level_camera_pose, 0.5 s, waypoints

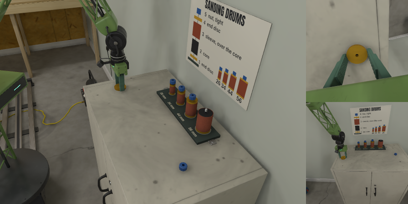R -152 649 1014, 0 100 0, -40 0 92, 54. Base. Camera 656, 1 59 81, 100 -1 0
R462662503500600500460500592054 B500500500

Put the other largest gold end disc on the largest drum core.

R493644476500600500460500592046
